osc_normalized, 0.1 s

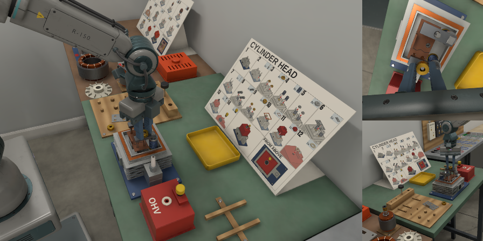R 438 -129 942, 0 0 -100, 96 29 0, 22. Base. Camera 188 -606 1454, 46 59 -66, 81 -58 5

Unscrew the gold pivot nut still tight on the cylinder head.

[0.000, 0.000, 0.000, 0.003, 0.001, -0.284, 0.33, 0.000, 0.000, 0.000]
